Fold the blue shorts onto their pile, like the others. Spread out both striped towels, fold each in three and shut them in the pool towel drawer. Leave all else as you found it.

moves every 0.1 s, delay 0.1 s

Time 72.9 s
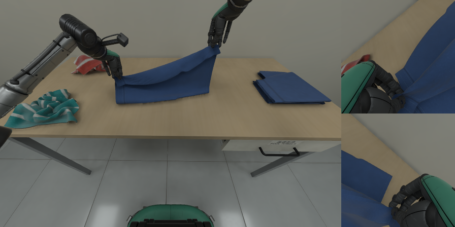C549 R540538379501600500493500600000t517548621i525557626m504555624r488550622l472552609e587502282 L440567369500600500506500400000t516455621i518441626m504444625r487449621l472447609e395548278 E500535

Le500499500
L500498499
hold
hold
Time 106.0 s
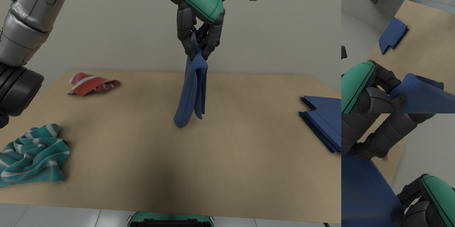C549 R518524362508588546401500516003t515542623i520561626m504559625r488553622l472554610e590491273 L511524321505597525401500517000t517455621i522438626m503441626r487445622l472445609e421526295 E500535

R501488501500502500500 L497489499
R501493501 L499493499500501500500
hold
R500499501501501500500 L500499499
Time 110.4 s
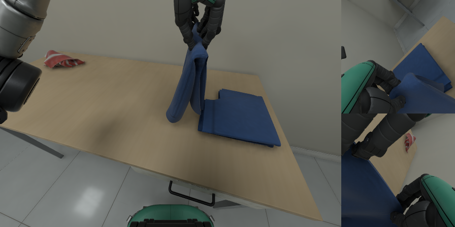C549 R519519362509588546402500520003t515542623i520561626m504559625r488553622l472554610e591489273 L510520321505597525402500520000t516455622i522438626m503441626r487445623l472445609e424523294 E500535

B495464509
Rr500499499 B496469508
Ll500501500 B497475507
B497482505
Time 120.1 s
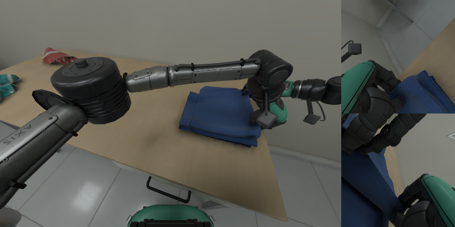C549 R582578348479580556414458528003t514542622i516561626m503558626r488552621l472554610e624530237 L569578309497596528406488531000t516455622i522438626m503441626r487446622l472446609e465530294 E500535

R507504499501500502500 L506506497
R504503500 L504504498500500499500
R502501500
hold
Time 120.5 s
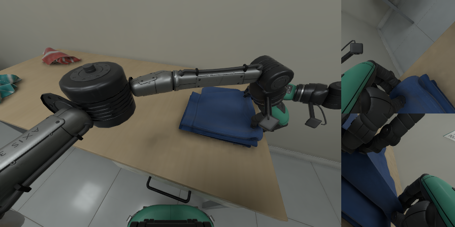C549 R584579348477579556414456528003t514542622i516561626m503558626r488552621l472554610e625530236 L571579308498596528406489531000t516455622i522438626m503441626r487446622l472446609e467531293 E500535

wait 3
Rt504523489i503480493m501491496r500501500l500501500 Lt502480490i498519493m501510496r501501499l500499500
Rt502507498i503488497m501496498r500504500l500504500 Lt500496498i499510497m501504498r500497499l500495500
Rt501494501i503497499m501501499r500507500l499507500 Lt499509502i499503499m501499499r500494499l500493500
Rt500492501i503499499r500507500l500506500 Lt499512503i500502499l501494500
R500499500t500493501i503500499m500502500l500504500 Lt499511502l501496500
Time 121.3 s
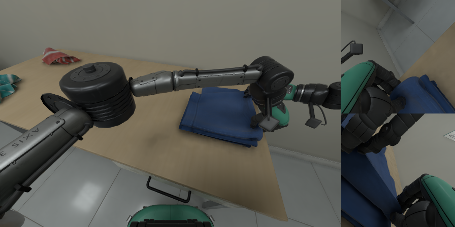C549 R584579348478579557414456528007t516538624i519560626m504559625r488558621l472559610e625530236 L571579308498596528406489531005t515460623i521440626m504441625r487441621l472441609e467531293 E500535

Rt499494501i502501500m500502501r500503500l501503500 Lt499508502i500499500m500498501r500498500l500497500
Rt500494501i502503500m500503501r500503500l500504500 Lt500504500i500497500m500497500r500497500l500496500
Rt500498500i500502500m500503500 Lt500501500
hold
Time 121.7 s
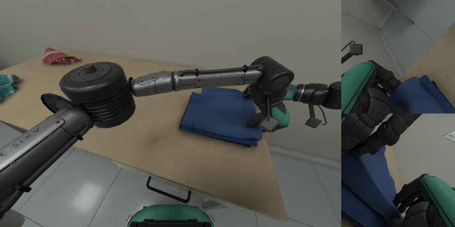C549 R584579348478579557415456528017t515530625i522562625m504562626r488562621l472564610e624530236 L571579308498596528406489531016t515470625i521438625m504438625r487438621l473436609e467531293 E500535

Ri499502500m500502499r500502500l500502500 L500500500t500501500i500498500m500498500r500498500l500498500
Rt500498500i499503500m500503500r500503500l500503500 Lt500502500i500497500m500497500r500497500l500497500
Rt500498500
hold
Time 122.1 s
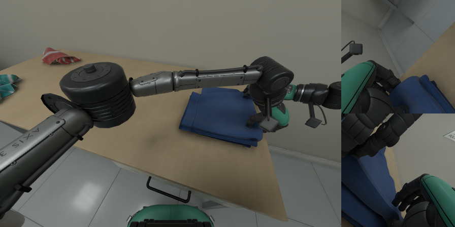C549 R584579348477579557415456528021t515529624i521565625m504565625r488565621l472567610e624530236 L571579308498596528406489531020t515471624i521435625m504435625r487435621l473433609e467531293 E500535

Rt500498500i500502500m500502500r500502500l500502500 Lt500502500i500498500m500498500r500499500l500498500
R501499499t500497500i500503500m500503500r500503500l500503500 L499500500t500503500i500497500m500497500r500497500l500497500
hold
hold
Rt500498500i500502500m500502500r500502500l500502500 Lt501502500i500499500m500499500r500499500l500499500
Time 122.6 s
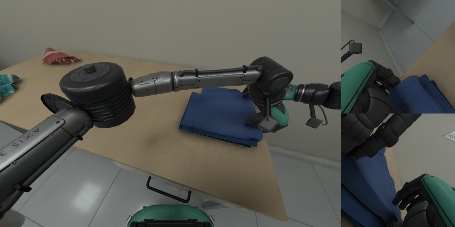C549 R584579348477579557415456528028t515525624i521568625m504568625r488569621l472571610e625530236 L571580308498596528406489531027t514474624i521432625m504432625r487431621l473429609e467531293 E500535

Rt500497500i500503500m500503500r500503500l500503500 Lt501504500i500497500m500497500r500497500l500497500
R500500500 L500500499
Lt500502500
Rt500498500i500502500m500502500r500501500l501502500 Lt500502500i500499500m500499500r500498500l500498500
Rt500497500i500503500m500503500r500503500l501503500 Lt500503500i500497500m500497500r500497500l500497500
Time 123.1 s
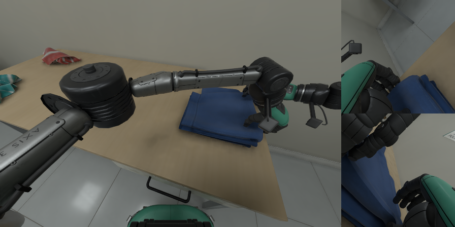C549 R584579348477579557415456528034t515523624i521571625m504571625r488572621l472574610e625530236 L571580308498596528406489531034t515477624i521429625m504429625r487428622l473426609e467532293 E500535

R501499500 L500500500
hold
Rt500498500i500501500m500501500r500502500l500502500 Lt500502500i500499500m500499500r501499500l500498500
R500500499t500497500i500503500m500503500r500503500l500503500 Lt500503500i500497500m500497500r501497500l500497500
hold
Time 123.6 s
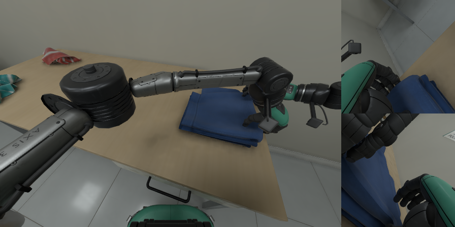C549 R584579348477579557414456528039t515520624i521574625m504574625r488575621l473577610e625530236 L571580308498596528406489531039t515480624i521426625m504426625r487425622l473424610e467532293 E500535

hold
R501499500t501498500i500501500m500501500r500501500l500501500 Lt500502500i500499500m500499500r500499500l500498500
Rt501497500i500503500m500503500r500503500l500503500 Lt500503500i500497500m500497500r500497500l500497500
R501499500t500498500i500501500m500501500r500501500l500502500 L500499500t500502500i500499500m500499500r500498500l500498500
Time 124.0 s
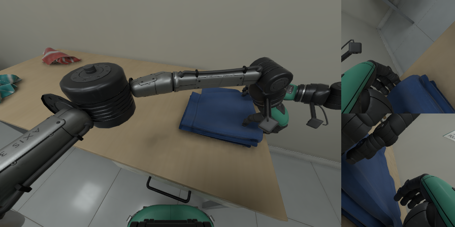C549 R585579348477579557414456528044t515517624i521577625m504577625r488577621l473579610e625530236 L571580308498596528406489531045t515483624i521423625m504423625r488423622l472421610e467532293 E500535

R501497499t500496500i500504500m500504500r500504500l500504500 L500497500t500504500i500496500m500496500r500496500l500497500
R502494499500500499500t500498500i500502500m500501500r500502500l500502499 L499494500t500502500i500498500m500498500r500498500l500498500
R503489498500500498500t500495500i500505500m500504500r500505500l500504499 L499489500t500505500i500496500m500496500r500496500l500496500
R503484498499499497500t500498500i500501500m500501500r500501500l500501500 L498484500t500502500i500499500m500499500r500499500l500499500
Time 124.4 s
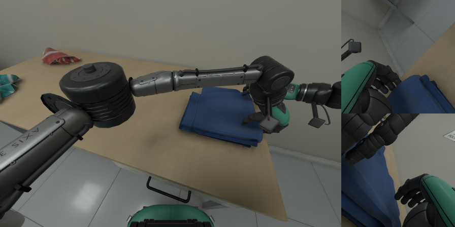C549 R585578347478580556414457528052t515514624i521580625m504580625r488581621l473583610e625530235 L571579308498596528406489531052t515486624i521420625m504419625r488419622l472417610e467531293 E500535

R503481497499499496500t500495500i500504500m500505500r500504500l500503500 L498481500t500505500i500496500m500496500r500496500l500497500e498488501
R503478498499500495500t500498500i500501500m500502500r500501500 L498479500t500502500i500498500m500498500r500498500l500499500e497483500
R503478498498500495500t500495500i500505500m500505500r500505500l500504500 L497477501t500505500i500495500m500495500r500495500l500496500e497483500
R503477498498500496500t500498500i500502500m500502500r500502500l500502500 L497477501t500502500i500498500m500498500r500498500l500498500e497482499
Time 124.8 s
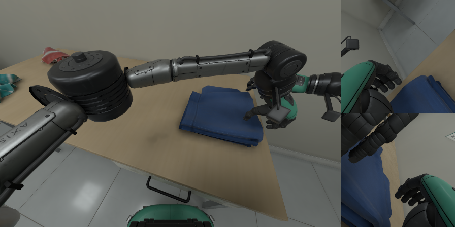C549 R587569346483582555411463528059t515509625i521584625m504584625r488584621l473586609e625529233 L570570308498596528406489531060t515491624i521416625m504416625r488415622l472414610e466524293 E500535

R502481497498500496500t500495500i500505500m500505500r500505500l500502500 L496480500t500505500i500495500m500495500r500495500l500496499e497485499
R501482498499501496500t500498500i500502500m500502500r500502500l500502500 L496481501t500502500i499498500m500498500r500498500e496485499
R499486497498501496500t500497500i500503500m500503500r500503500l500504499 L494484501500499499500t500503500i499497500m500497500r500497500l500497499e493489501
R497489497498502497500t500498500i500502500m500502500r500502500 L490487502499498499500t500502500i500498500m500498500r500498500l500497499e489491502
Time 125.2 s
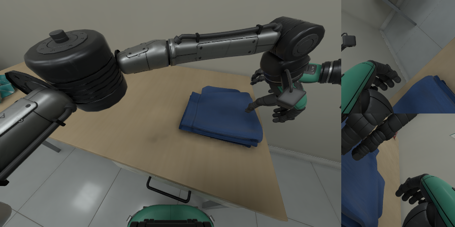C549 R588561345488584553410469529068t515505625i521588625m504588625r487589621l472590609e625529232 L568561309498596528405489531068t515495625i521412626m504412625r488411622l472410609e464518293 E500535

R496488498498502497500t500498500i500502500r500502500 L484486502499497499500e482486502
R495488497498502497500t500498500i500502500m500502500r500502500l500502499 L478486502498496500500t500502500i500498500m500498500r500498500l500498499e477484502
R494489496497503496500 L472487503498495500500e473487503
R494490495496504496500t500498500i500502500r500502500 L467488505497493499500e467489503
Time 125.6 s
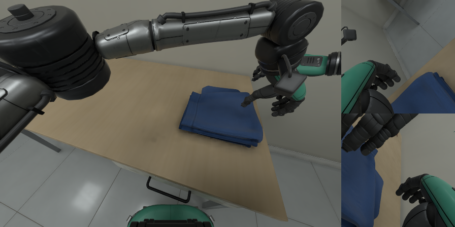C549 R587557344494586551409474533072t515503625i521591625m504591625r487591622l473592608e625528232 L561556310498597526404491526073t515497625i521409626m504409625r488409622l472408608e455513295 E500535

R494489496497503497500i500501500r500501500 L463488505497492498500i500499500
R493491495497503497500i500501500m500502500r500501500 L460488505497492499500t500502500i500499500m500499500r500499500l500496499
R492491495496504497500l499504499 L459488505497491499500
R492491495496504497500t500499500i500501500r500501500 L457489505497490499500i500499500m500498500r500498500
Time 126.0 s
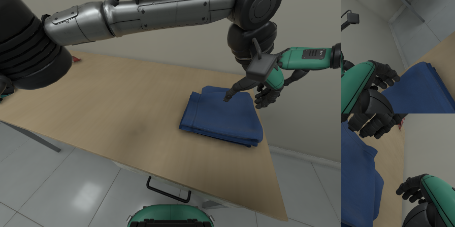C549 R585554342500588547410480538075t515502625i521592625m503591625r487592622l473591609e625528232 L547552311497597523402494517074t515498625i521408626m504409625r488408622l473409608e442510295 E500535

R493492495496504497500r500501500 L456490505497490498500r500499500e456497493
R493492495497504497500t500498500i500502500m501501500r500502500l500502499 L457491506497489498500t501501500i500498500r500499500l500499500e457496490
R493493495497504497500i500501500 L458493505496489498500r500499500e461499489
R493495495497504498500i500501500m500501500 L460494505497489499500t500501500m500499500l500499500e464501488
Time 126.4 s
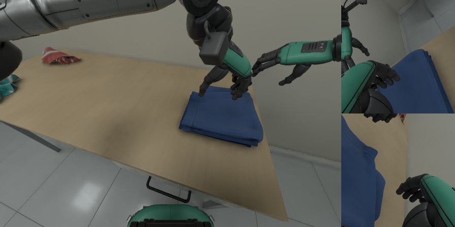C549 R582549339508591541412487546078t515500625i521593625m504593625r487594622l472595607e625526233 L526547314498598518400498500078t515499625i521407626m504407625r488406622l473405607e419509291 E500535

R494496496497504498500i500501500m500501500 L463495505498489499500t500501500r500499500e467502487
R494496497497503499500 L466497504498490498500e471500486
R495497497497503499500 L469499504498490498500
R496498497497504499500 L471500504499489498500
